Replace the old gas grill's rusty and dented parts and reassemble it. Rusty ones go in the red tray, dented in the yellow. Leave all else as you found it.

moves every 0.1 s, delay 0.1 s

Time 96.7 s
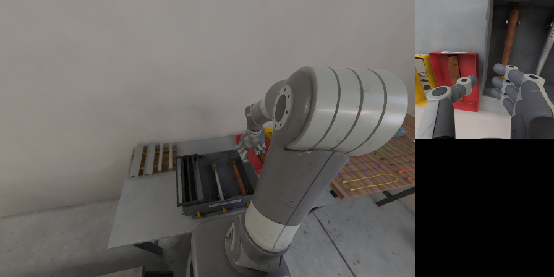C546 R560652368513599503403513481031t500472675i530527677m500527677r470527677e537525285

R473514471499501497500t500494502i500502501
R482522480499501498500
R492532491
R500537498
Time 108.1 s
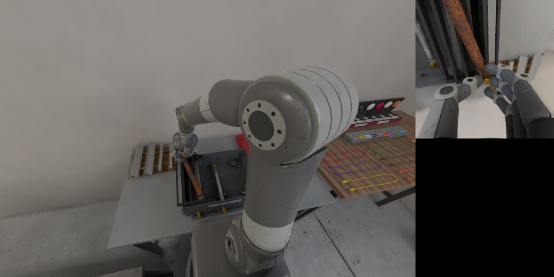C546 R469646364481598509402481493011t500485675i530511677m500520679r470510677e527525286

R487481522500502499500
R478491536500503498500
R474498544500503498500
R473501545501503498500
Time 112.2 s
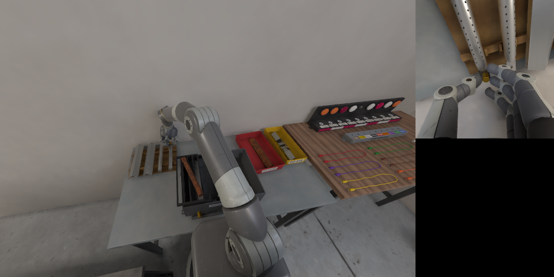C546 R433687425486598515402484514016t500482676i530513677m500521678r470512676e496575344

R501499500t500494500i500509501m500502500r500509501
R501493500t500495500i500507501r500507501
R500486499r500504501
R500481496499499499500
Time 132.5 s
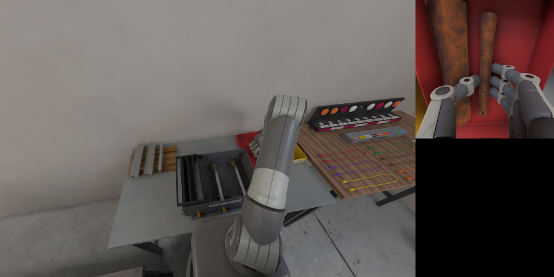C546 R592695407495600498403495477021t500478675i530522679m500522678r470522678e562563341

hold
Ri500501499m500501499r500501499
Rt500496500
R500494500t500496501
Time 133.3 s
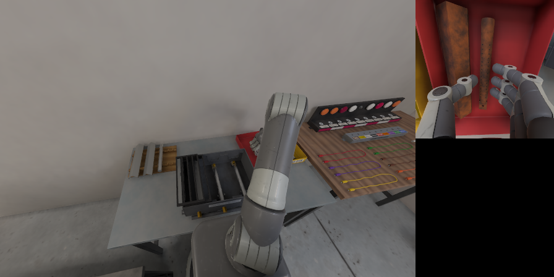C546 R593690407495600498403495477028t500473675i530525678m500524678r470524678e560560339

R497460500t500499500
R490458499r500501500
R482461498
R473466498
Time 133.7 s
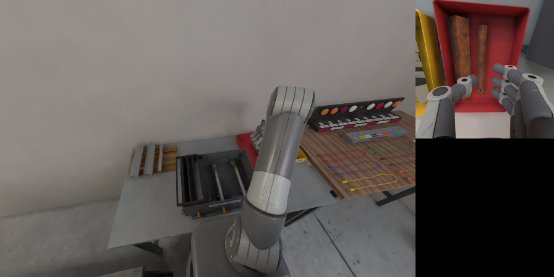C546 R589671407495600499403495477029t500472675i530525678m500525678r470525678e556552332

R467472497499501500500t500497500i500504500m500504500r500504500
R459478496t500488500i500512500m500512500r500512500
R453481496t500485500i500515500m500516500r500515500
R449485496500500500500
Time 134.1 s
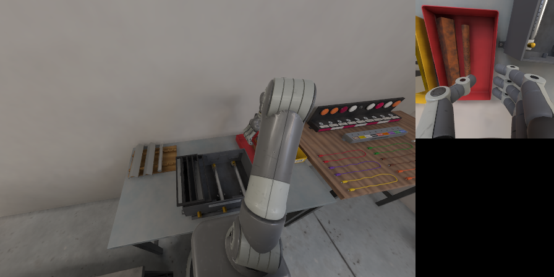C546 R573659406495600498403495478042t500466675i530532678m500532678r470532678e548544325

R447490496t500493500
R446494495
R446496495e478494491
R446498495500501500500
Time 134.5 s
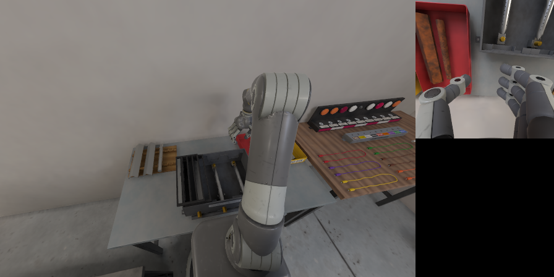C546 R553655404496600499403496478060t500458675i530541678m500541678r470541678e539539319

R446499495
R446500495
R446500496
R446500496500501501500
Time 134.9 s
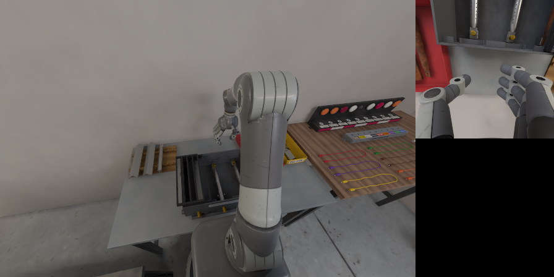C546 R525654401496600499402496479061t500457675i530541678m500541678r470541678e530537316

R446501495
R446501495
R445501495
R446501495
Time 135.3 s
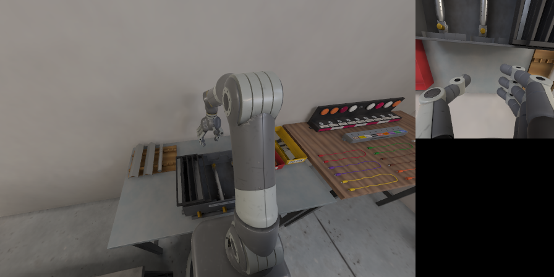C546 R501654399496600499402495480061t500457675i530541678m500541678r470541678e523537316

R447502495
R446503495500501500500
R446503495e475508503
R446503495
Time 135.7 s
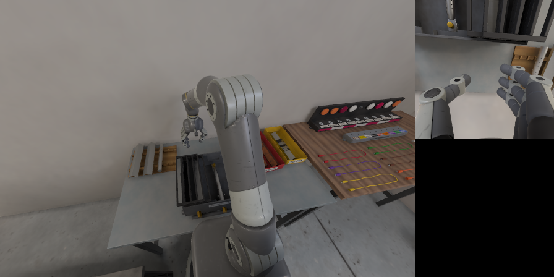C546 R477655397496600499402496481061t500457675i530541678m500541678r470541678e514539317

R446503495
R446504495
R446504496
R446505495
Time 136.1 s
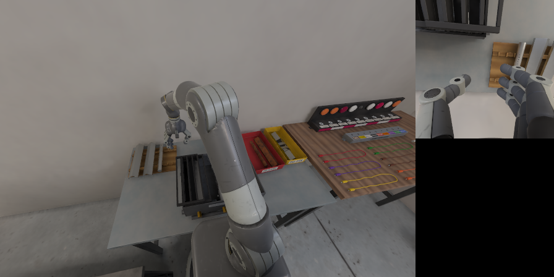C546 R453657395496600498402496481061t500457675i530541678m500541678r470541678e503545319

R447506495501501501500
R447506495
R446507495
R446509495
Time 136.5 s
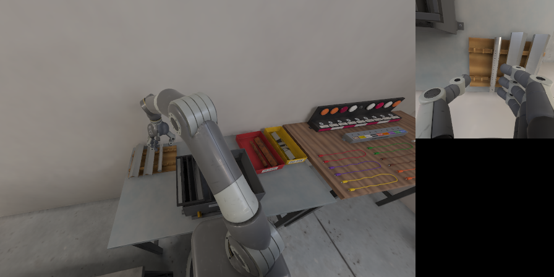C546 R429660393496600499402496482061t500457675i530541678m500541678r470541678e491553322

R447510496
R448512496500501501500
R448514495
R451516496
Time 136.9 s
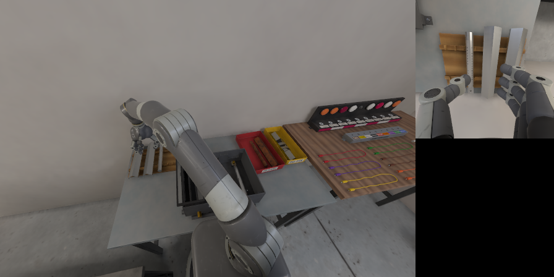C546 R405665391496600499402496483061t500457675i530541678m500541678r470541678e478567325

R453519496
R459524497
R466528497
R477526499
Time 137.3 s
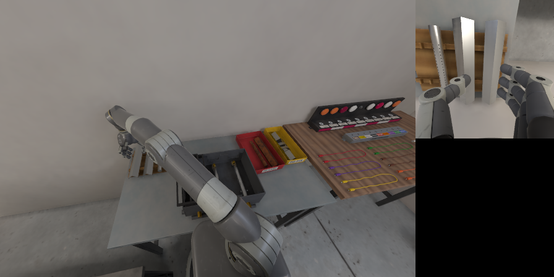C546 R386674389496600499402496483061t500457675i530541678m500542678r470541678e465589327

R489521500
R496513501
hold
hold
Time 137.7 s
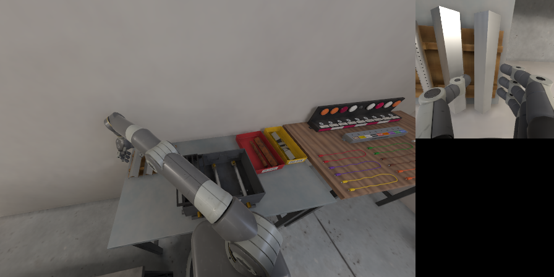C546 R381682389496600499402495483061t500457675i530541678m500542678r470541678e460603327

hold
hold
R500508501500500501500
R499516501500500502500
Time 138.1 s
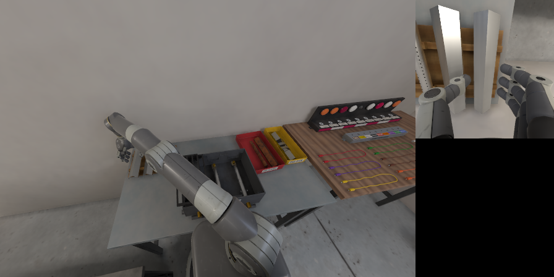C546 R381682389495600499402495483061t500457675i530541678m500542678r470541678e460603327

R499520501
R500519501
R500516501
R500511501t500504500i500496500m500496500r500496500
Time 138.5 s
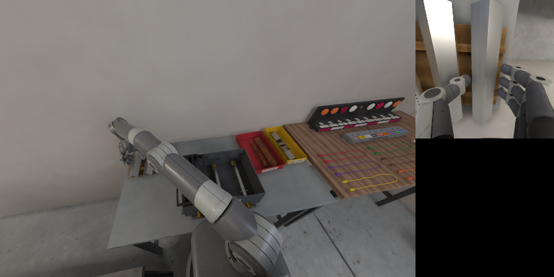C546 R380690389494600499402494483061t500457675i530541678m500542678r470541678e460605328

R500506500t500511500i500488500m500488500r500488500
Rt500512500
R500501500t500501500i500501500m500501500r500501500
Rt500512497i500496499m500498499r500497499
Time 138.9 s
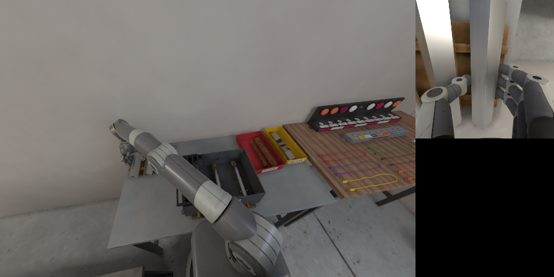C546 R380693389493600499402493483052t500460676i530535679m500535678r470535679e460607328

Rt500524493i500490497m500491497r500491497
Rt500529490i500485496m500486496r500485496
R500499500
R500492500t500529490i500483496m500484496r500483496
R500483500
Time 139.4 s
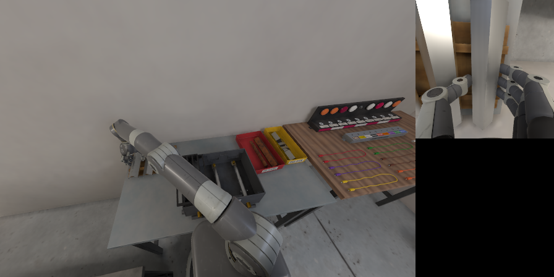C546 R380693389494600499402493483050t500463675i530536678m500536677r470536678e460607328

R501475500m500484497
R502470499
R506465499
R512460497
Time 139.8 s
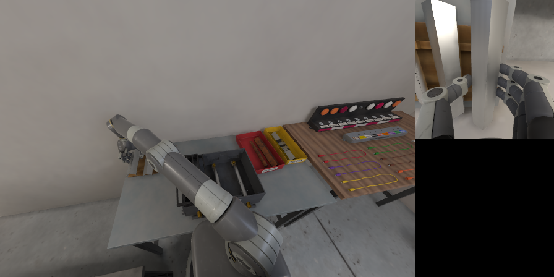C546 R381684389493600499402493483050t500463675i530536678m500536678r470536678e461601328

R521461495500500499500
R527465494
R532470493500500498500
R536474492
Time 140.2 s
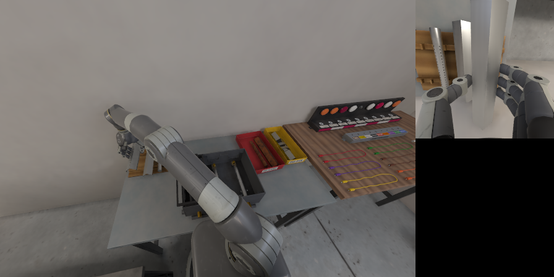C546 R389668387494600499402494483050t500463675i530536678m500536678r470536678e467581325

R540479491500500498500
R542482491500500498500
R545484490500500497500
R549485489
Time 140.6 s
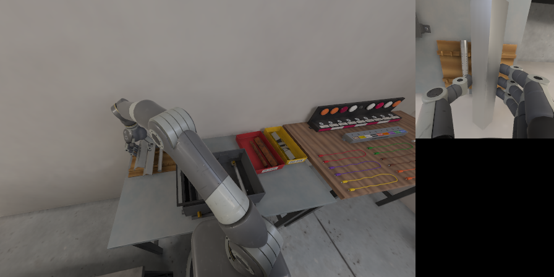C546 R406658384496600500402496483050t500463675i530536678m500536678r470536678e479560320

R551487488500500497500
R553489489
R552491489500500497500
R553493489
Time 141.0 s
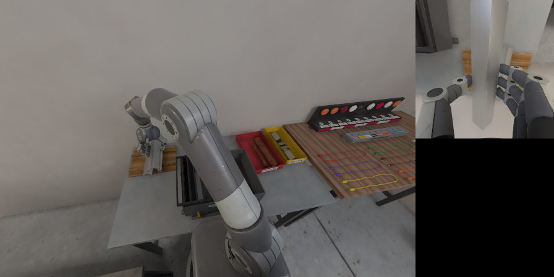C546 R425653379499600501402499483050t500463675i530536678m500536678r470536678e492545312

R553494488499501497500
R553495488499500497500
R553496489500500497500
R553496488500500497500
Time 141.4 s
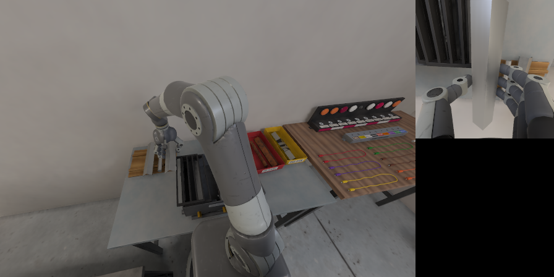C546 R452651373502600501402502483050t500463675i530536678m500536678r470536678e505535304

R553497488500500497500
R553498489500500497500
R553499489500500497500
R553499488500500497500
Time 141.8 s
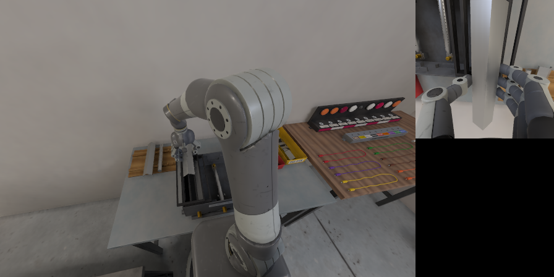C546 R476650368505600502402505483050t500463675i530536678m500536678r470536678e516529295

R553500488500500497500
R553500489500501497500
R552500489500500497500
R552501488500500497500
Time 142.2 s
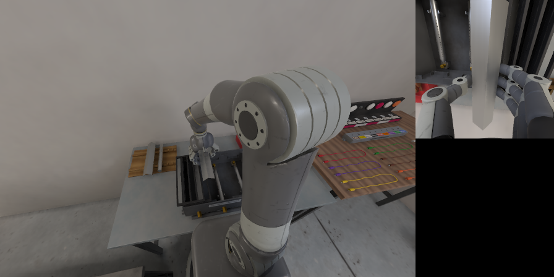C546 R500650363509600502402509483050t500463675i530536678m500536678r470536678e525525286

R553502488
R553503489500500497500
R552504489
R551506489500500497500
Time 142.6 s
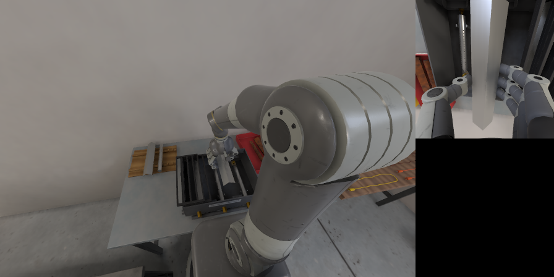C546 R520651358511599503402511483050t500463675i530536678m500536678r470536678e532524278

R547509490
R540512491500501498500
R525514495500501498500
R510514498
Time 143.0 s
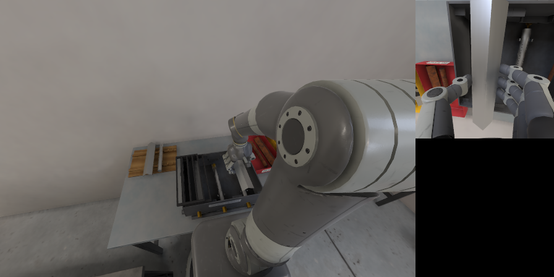C546 R542655353513599503402514483050t500463675i530536678m500536678r470536678e534523275

R502509500
hold
R499499500
hold
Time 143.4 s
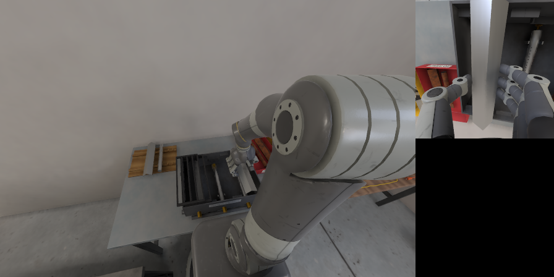C546 R547660352515599503403515483050t500463675i530536678m500536678r470536678e534524278

hold
hold
R501508500
R501518501500500499500
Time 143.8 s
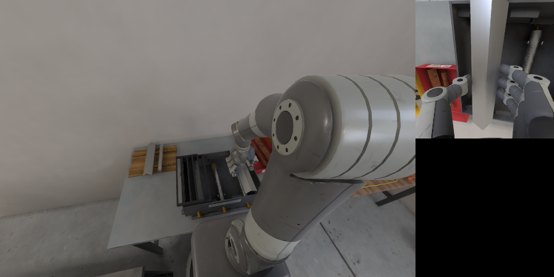C546 R547659352515599503403515483050t500463675i530536678m500536678r470536678e534524278

R501523501
R500523500
R500519499
R500515500
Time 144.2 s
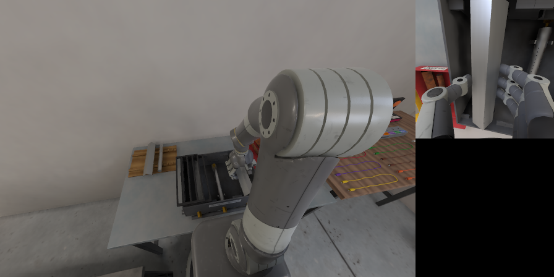C546 R547669352516599502403516483050t500463675i530536678m500536678r470536678e532525287

R500511500
R500509499t500522494i500487497m500488497r500487497
R500506500t500508498i500495499m500496499r500496499
Rt500499500i500501500m500501500r500501500
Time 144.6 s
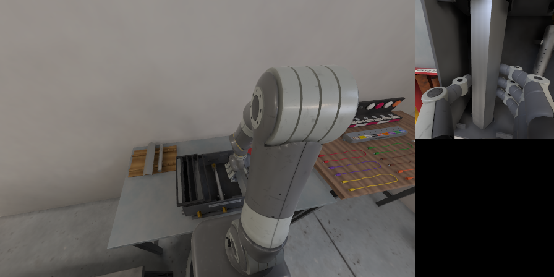C546 R547675352516599503403516483050t500463675i530536678m500536678r470536678e531527293

R500500500t500498500i500502500m500502500r500502500
Rt500498500i500504500m500503500r500503500
Rt500498500m500504500r500503500
Rm500503500
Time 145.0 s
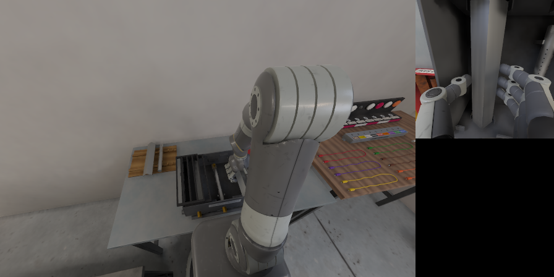C546 R547676352516599503403516483055t500460675i530538678m500538678r470538678e531527293

Rt500498500r500502500
Rt500498500i500501500
R500499500
R500492500
R500484500
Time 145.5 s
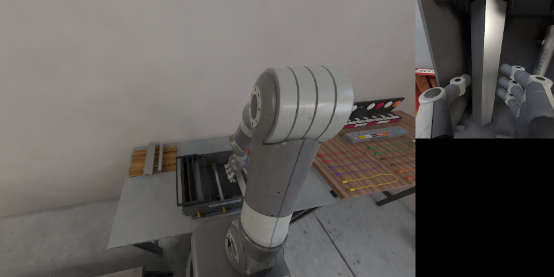C546 R547675352516599503403516483060t500458675i530541678m500541678r470541678e531527293

R499477499
R497471500
R495465500
R491462501
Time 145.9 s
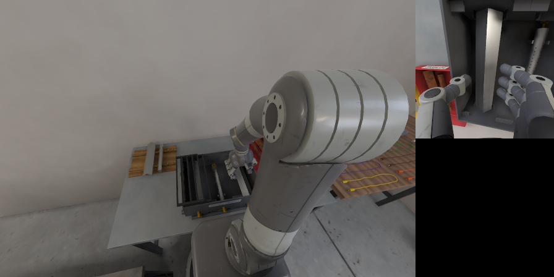C546 R546664352516599503403516483060t500458675i530541678m500541678r470541678e533524283

R479469504499500501500
R467479509499500502500
R459488512
R457492512499500502500
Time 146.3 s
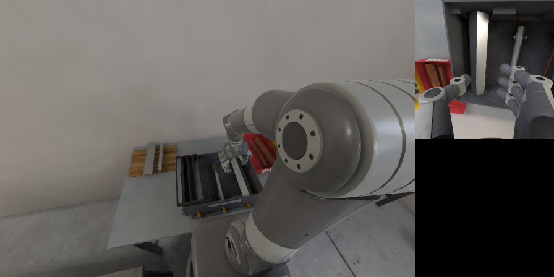C546 R537652354514599503403515483060t500457675i530541678m500541678r470541678e534523274

R455494512
R451495514500500503500
R449496515500500503500
R449497514500500503500
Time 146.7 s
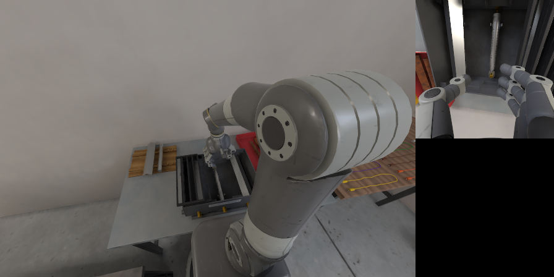C546 R514649361511599502402512483060t500457675i530541678m500541678r470541678e530524280

R448498514500500503500
R448499514499500503500e480506520
R448499515499500503500
R448499515500500503500
